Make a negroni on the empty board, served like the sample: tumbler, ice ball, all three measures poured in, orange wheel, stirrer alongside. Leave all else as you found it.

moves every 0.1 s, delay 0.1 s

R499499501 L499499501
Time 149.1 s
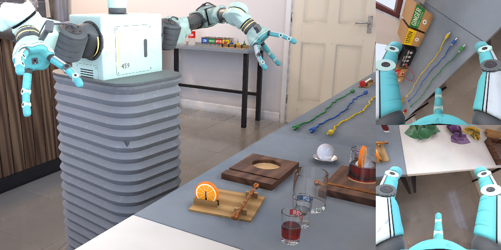C515 R416550510536561430408510462142t500418647i571541647m429541647e328510574 L583554692565565461428537441142t500582647i571459647m429459647e518521779

B505500500
B518500500
B533500500
B543500500
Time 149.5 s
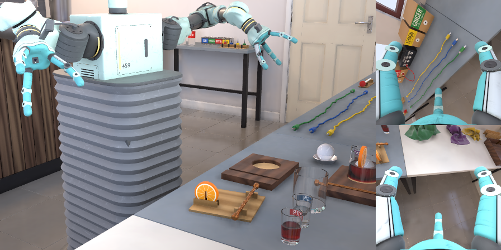C515 R417549509537561429408510461142t500418647i571541647m429541647e330510572 L584554691565565461428537441142t500582647i571459647m429459647e520521778

B544500499
B535500499
B519500500
hold
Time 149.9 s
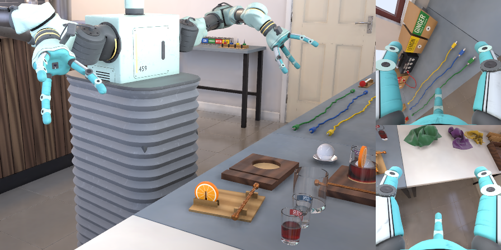C515 R433551495536562430408510462142t500418647i571541647m429541647e342510562 L600556677564566461428536441142t500582647i571459647m429459647e532521767

hold
hold
hold
hold
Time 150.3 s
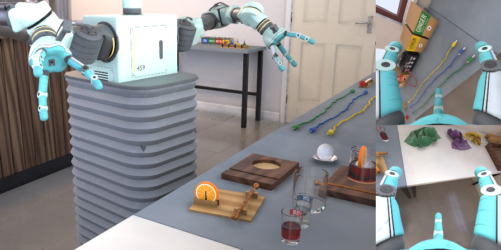C515 R430549498536561429408510462142t500418647i571541647m429541647e343510561 L597554680565565461428537441142t500582647i571459647m429459647e533521766

hold
hold
hold
hold
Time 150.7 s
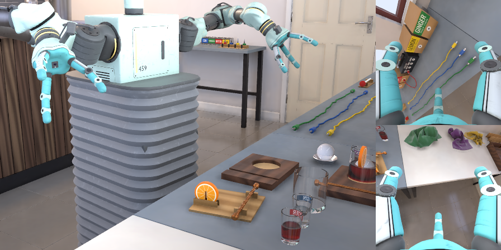C515 R431550496536561430408510462142t500418647i571541647m429541647e343510561 L599555678565565461428537441142t500582647i571459647m429459647e533521766

hold
hold
R514505504505496496500t500502500i498499500m502499500 L501500491495497504500t500497500i498501500m502501500
R528510510511492491500t500511500i491495500m509495500 L502502482489493509500t500489500i490506500m510506500
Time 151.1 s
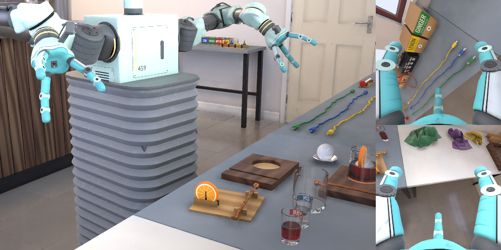C515 R431550497536561430408510462142t500418647i571541647m429541647e343510561 L598554679565565461428536441142t500582647i571459647m429459647e533521766

R548514517518486483500t500512500i490494500m510494500 L504503470481488516500t500488500i490506500m510506500
R562514522523482477500t500510500i491495500m509495500 L506505460477484521500t500490500i490506500m510506500
R572508527526481472500t500507499i492496499m508496499 L508506454474482525500t500493500i491505500m509505500
R575499529527481470500t500506500i497498500m503498500 L508507450474480527500t500494500i490506500m510505500
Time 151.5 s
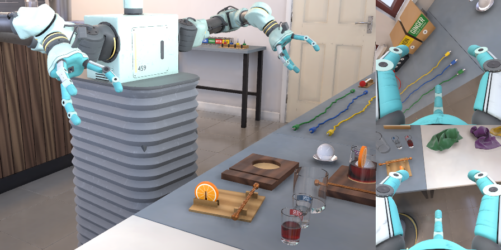C515 R447554503557565449419534453122t500431647i560534647m440534647e346515555 L600556669559568456433511427121t500569647i559466647m441466647e541524762

R574488530527482468500i497498500m503498500 L508506450475479528500t500495500i490505500m510505500
R572479528527484467500t500501501i492495501m508495501 L507506449476478529500t500494500i491505500m509506500
R568470524528487465500t500498500i499499500m501499500 L507506449477478530500t500493500i490506500m510506500
R565464519529490465500t500503500i494496500m506496500 L507507449479477531500t500492500i490506500m510506500
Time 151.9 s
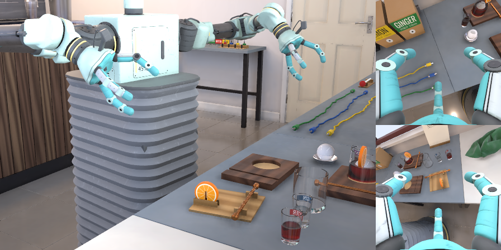C515 R471551513584551481446572456109t500435647i553531647m447531647e353524543 L602559652548571449454471416099t500561647i548472647m452472647e556531751

R560459511529493465500t500501499i503502499m497502499 L508507449480477532500t500492500i491505500m509505500
R557455505530495466500 L508507449482476532500t500492500i496502500m504502500
R554454495531499466500 L508506449484476532500t500492500i497502500m503502500e530516450
R551454487533502468500 L507506451486477531500t500492500
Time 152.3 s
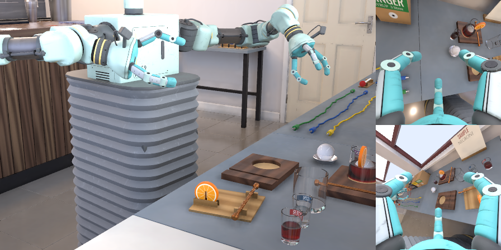C515 R492537517598519500482597481110t500436646i554531647m446531647e363532532 L605561636536574444492442419079t500551647i539477647m461477647e568538736

R549460477535505470500 L506505458490480527500t500498499i495503499m505503499
R548465470536508473500 L504504468492484521500t500491498i485509496m515509496
R548475464537511476500 L502502481496490513500t500497499i497502499m503502499
R549485459538514481500 Lt500498501i504498501m496498501
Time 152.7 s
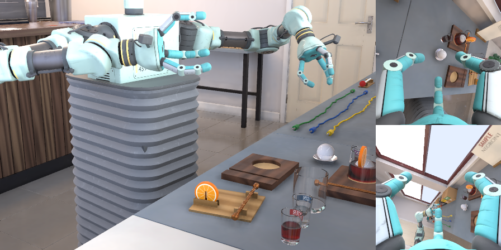C515 R508524509599487496514597520112t500436646i555532646m445532646e378539523 L607563622527577442527436428060t500543646i530483645m470483645e575542722

R550501457539516487500 Lt500501501
R552515458539518493500 Lm495497501
R553531463539518499500
R553543471538518505500
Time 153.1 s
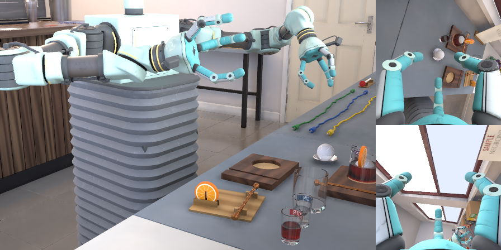C515 R525524495594479472533577554112t500436646i555532646m445532646e396539516 L607564621526577442531436429069t500543647i537479647m463479647e576543719

R553555482537517511500
R551563494535516516500
R548569508533513521500
R543572520530511525500
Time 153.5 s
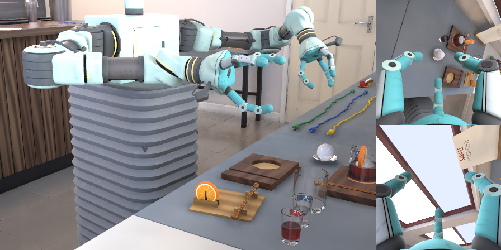C515 R542542488587506451538555575112t500436646i555532646m445532646e417537512 L607564621526577442531436429070t500543647i537479647m463479647e576543719

R537571533527508528500 L499498500
R531569543525505531500
R523565552522502533500
R517559557520499533500
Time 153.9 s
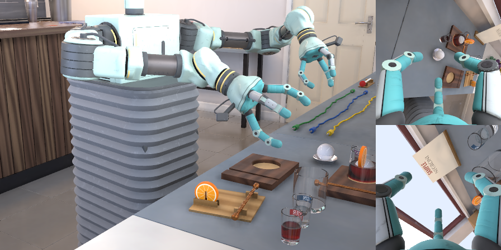C515 R554566498575545452530541586112t500436646i555532646m445532646e438533514 L607564621526577441531436429070t500543647i537479647m463479647e576543719

R510548554516497530500
R505535546512496524500
R501520530508497516500
R499509516
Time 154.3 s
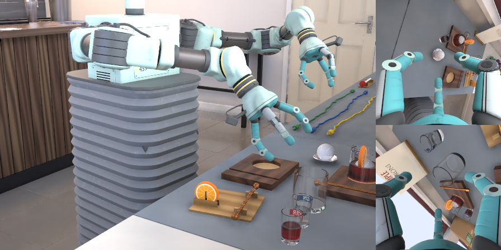C515 R557583515557574464516534593112t500436646i555532646m445532646e455527519 L607564621525577441531436429070t500543647i537479647m463479647e576543719

hold
hold
hold
hold
hold
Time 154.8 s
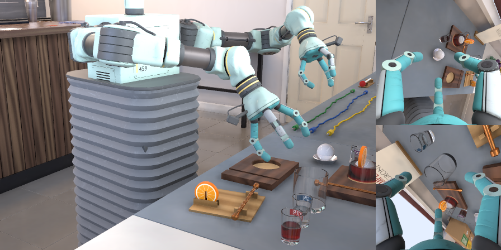C515 R557584518554577466513532594112t500436646i555532646m445532646e458526521 L607564621526577441531436429070t500543647i537479647m463479647e576543719

hold
R497498500 L498497501
hold
hold
R498498500 L498498500
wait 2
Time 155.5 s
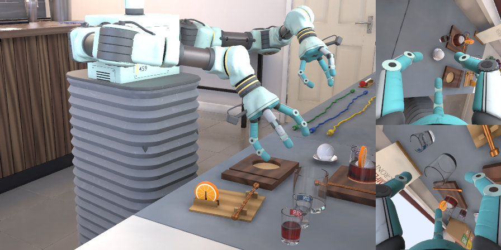C515 R557584518554577466513532594112t500436646i555532646m445532646e458526520 L607563621526577441531436429070t500543647i537479647m463479647e576543719

R503509496
R507520492
R510532489
R513536488
R514537489
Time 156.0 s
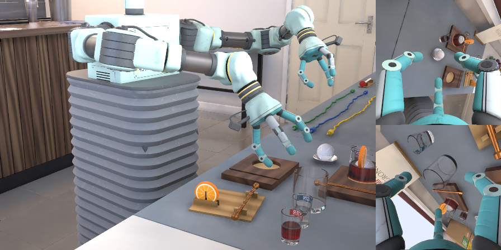C515 R559591515554577466513532594112t500436646i555532646m445532646e460532521 L607563621526577441531436429070t500543647i537479647m463479647e576543719

R514536489 L498498500
R512534491e518522510
R510529492e514521509
R507519495e510514507
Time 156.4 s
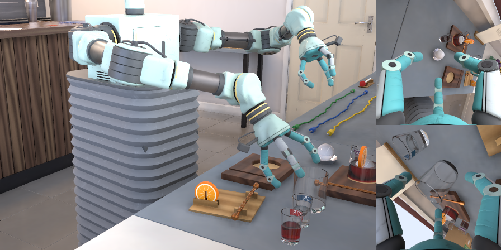C515 R564601512553577466513532594112t500436646i555532646m445532646e464538523 L607563621525577441531436429070t500543647i537479647m463479647e576543719

Re508508505
hold
hold
hold
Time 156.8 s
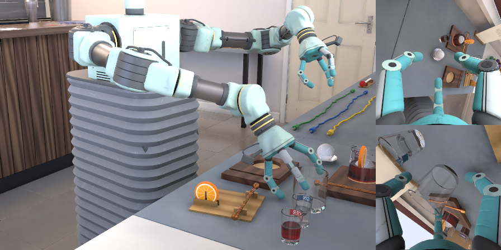C515 R566606511554577466513532594112t500436646i555532646m445532646e466541525 L607563621525577441531436429070t500543647i537479647m463479647e576542719

hold
hold
Rt500513500i492495500m508495500
Rt500515501i487492501m512493501
Rt500513500i487492500m512493500
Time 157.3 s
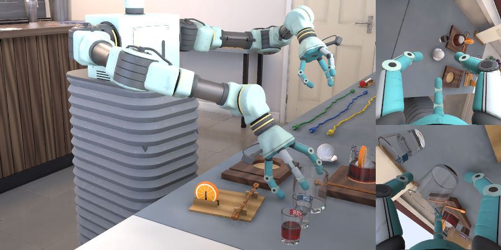C515 R566607511554577466514532594102t500442647i552530646m448530646e466541525 L607563621526577441531436429070t500543647i537479647m463479647e576542720

Rt500506500i487493500
Rt500508499i488494500m506496500
Rt500510498i491495500m508494499
Rt500512498m511492499
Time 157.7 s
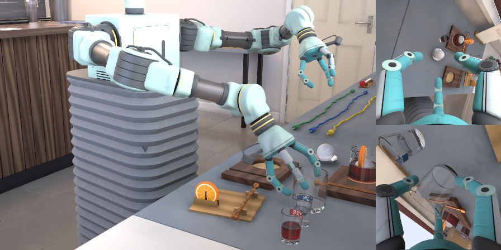C515 R566606511554577466514532594079t500450646i535521647m455527647e466541525 L607563621526577441531436429070t500543647i537479647m463479647e576542720

Rt500514497m512490499
Rt500513498m511488499
Ri498499500m510486499
hold
hold
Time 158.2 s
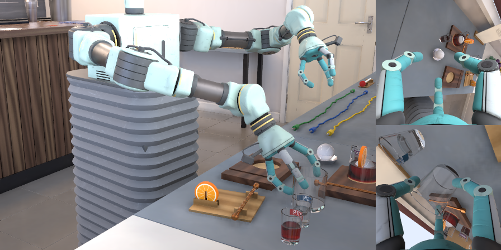C515 R566606511554577466514532594077t500452646i533520647m455528647e466541525 L607563621526577441531436429070t500543647i537479647m463479647e576542720

R497486504500498500500
R495473511500495500500
R490464529500486499500
R485464547499477499500t500498502i500499500m506493500
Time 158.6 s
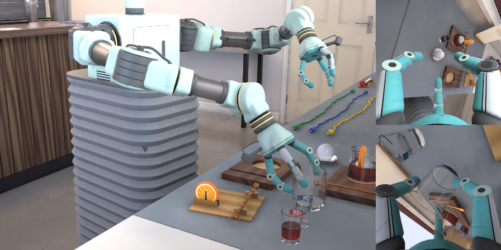C515 R566604512554578467512532594076t500453646i532519647m455528647e466539524 L607563621525577441531436429070t500543647i537479647m463479647e576542720

R479475564500469500500t500496502m508490499
R477484572500464500500t500497502m509488499
R476493575500462500500t500501501m508487499
R477496576500461500500t500508500m506487498
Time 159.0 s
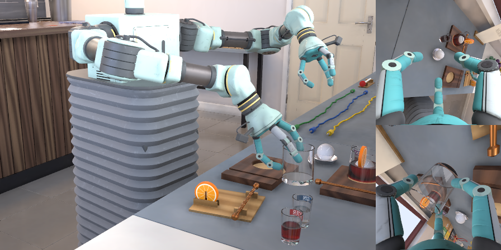C515 R561596529561577484485532593077t500446648i532518647m459525647e458534520 L607563621526577441531436429070t500543647i537479647m463479647e576542720

R477498576500462500500t500514498m504488498
R478499574500463500500
R481504562500469500500
R485508546500477500500t500507498m501500500
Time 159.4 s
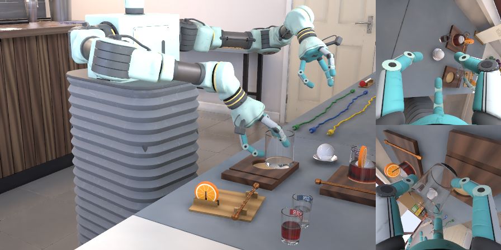C515 R553595557562578513444532576077t500448647i532518647m456525647e455534519 L607563621525577441531436429070t500543647i537479647m463479647e576542720

R490508527500486500500t500508498m503499500
R494505513t500509498m506497500
R497501505t500509499m508491500
Rt500507499i500501500m509486499
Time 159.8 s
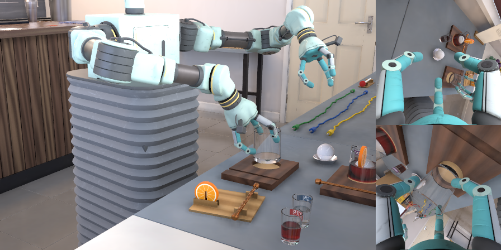C515 R550598566559578522432532566076t500452646i532518647m456530647e456535519 L607563621525577441531436429070t500543647i537479647m463479647e576542719

Rt500506500m508483498
hold
R500499500501500502500
R502502501500500505500
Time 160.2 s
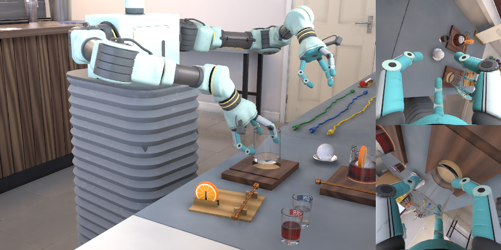C515 R550598567559578523432532566076t500451646i532519647m456527647e456535519 L607563621525577441531436429070t500543647i537479647m463479647e576542719

R503506501500500506500
R502509501
R500511500
R498512500
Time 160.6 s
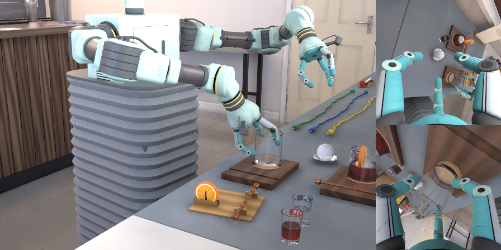C515 R551600567554581523430529566077t500450647i532519647m456526647e459534521 L607563621525577441531436429070t500543647i537479647m463479647e576542719

R498510500
hold
hold
hold
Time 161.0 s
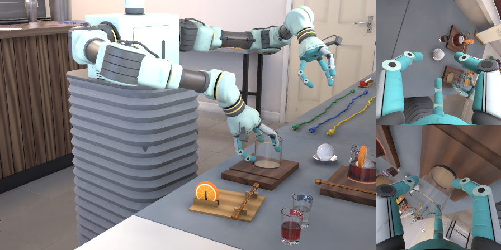C515 R551604567554581523430528566077t500450647i532519647m455526647e460537521 L607563621526577441531436429070t500543647i537479647m463479647e576542719

Rt500488500i503501500m491505500
Rt500481498m487508499
Rt500480498m487508499
R498499500t500486498i502501500m488507498
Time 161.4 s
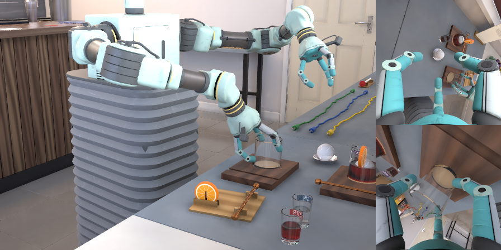C515 R551604567554581523430528566088t500441647i534520647m450529647e459537521 L607563621526577441531436429070t500543647i537479647m463479647e576542719

Rt500495501m495503500
Rt500500502m499500501
Rt500503502
hold
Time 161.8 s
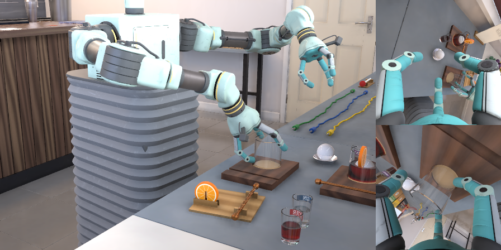C515 R551604567554581523430528566105t500429646i536521647m440535646e459537521 L607563621525577441531436429070t500543647i537479647m463479647e576542719

Rt500502500m501499500
Rt500502500
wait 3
R493485504 L496510490503501501500
R487471508 L493522478507502503500
R481455512500500500500 L489538463511503505500
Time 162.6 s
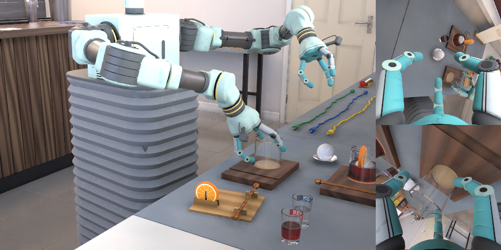C515 R551604567554581523430528566101t500432647i536521647m442533647e459537521 L607564621525577442531436429070t500543647i537479647m463479647e576542719

R477449512501501501500 L486548453515504506500
R474448506504508502500 L485555448517504506500
R473452497507517503500e478462496 L484555448517504506500
R474464484511528503500e472471494 L485548455515504504500
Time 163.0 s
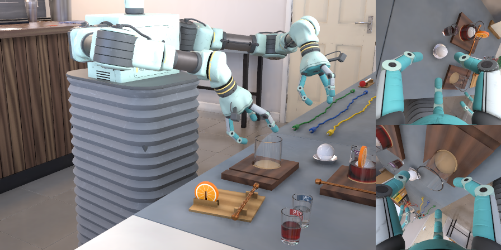C515 R543587570554581522433526569101t500432647i536521647m442533647e453523519 L603581606517587455531452418070t500543647i537479647m463479647e582547697

R477475475515535504500 L488538464512503503500
R479485469517539503500 L492523478
R480488467518540503500 L496510489504501501500
R481489466518541502500 L498502497
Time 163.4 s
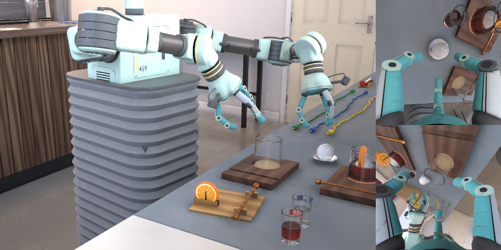C515 R536579562558580514462511592101t500432647i536521647m442533647e443518517 L600593595512593466530464412070t500543647i537479647m463479647e582550683

R481489466518541502500
R482489466519541501500
R481490465519541500500
R481489465519541498500
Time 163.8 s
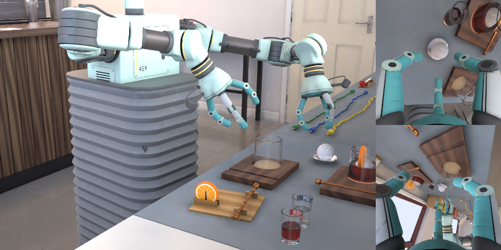C515 R531576551560580503507491599101t500432647i536521647m442533647e434517515 L600593594511594467530465411070t500543647i537479647m463479647e582549683

R481489465518541498500
R482489466518540497500
R482489466518540497500 L499499501
R482490466518541495500
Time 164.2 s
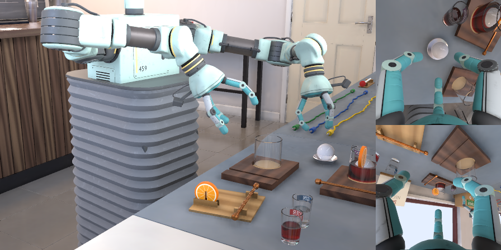C515 R525573539561579492548471583101t500432647i536521647m442533647e425516514 L600593594511594466530465411070t500543647i537479647m463479647e582549683

R482490466518541495500
R482490466518541494500
R482489466518540493500
R482489466518540492500
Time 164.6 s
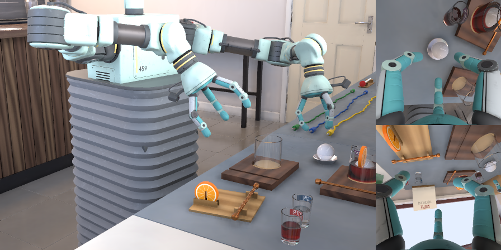C515 R520570529559579482573456552101t500432647i536521647m442533647e420516514 L600594594511594466530465412070t500543647i537479647m463479647e582549683

R481489465517541491500e485495502
R482489465517541490500
R482489466516541489500
R482489467516540489500
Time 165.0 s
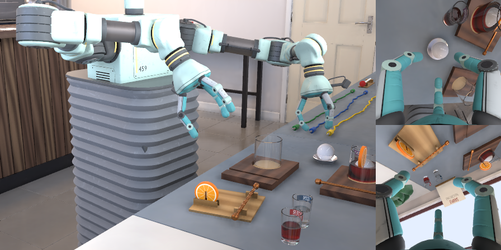C515 R514567516556578470581442500101t500432647i536521647m442533647e413514515 L600594594511594467530465412070t500543647i537479647m463479647e582549683

R483489468515538489500
R485490472512533490500
R489493478509526492500
R493495487505516495500
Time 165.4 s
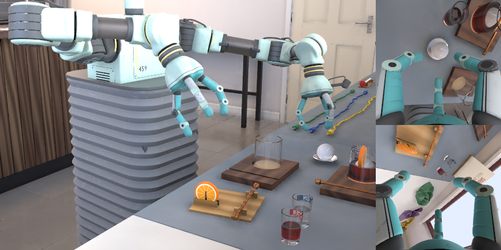C515 R509564506551577462568437463101t500432647i536521647m442533647e410514515 L600594594511594467530465412070t500543647i537479647m463479647e582549683

R496497494503508497500
hold
hold
hold
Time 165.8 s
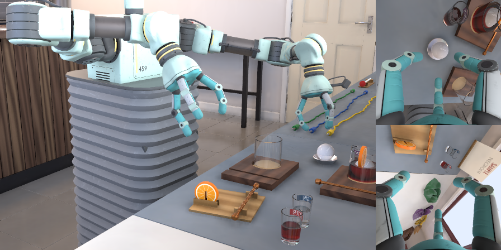C515 R508564502549577459559436451101t500432647i536521647m442533647e409514515 L600594594511594467530465412070t500543647i537479647m463479647e582549683

hold
hold
hold
R500498502 L500499501
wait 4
L501510495
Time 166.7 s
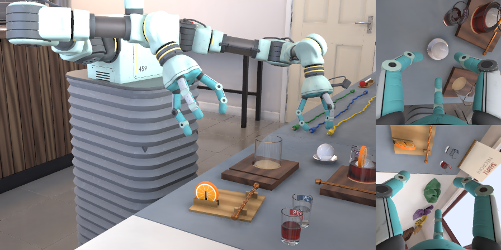C515 R508563503549577459559436451101t500432647i536521647m442533647e409514515 L600594594511594467530465412070t500543647i537479647m463479647e582549683

L504521489
L505533484
L506537483
L504537485499500500500
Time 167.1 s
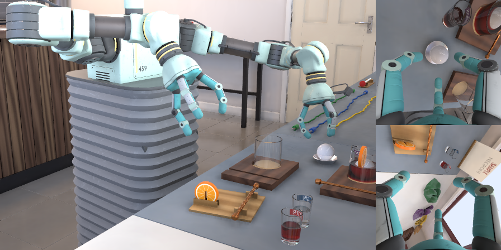C515 R508563503549577459559436451101t500432647i536521647m442533647e409514515 L601601591511594467530465411070t500543647i537479647m463479647e581552680

L504532488
L502522493
hold
hold
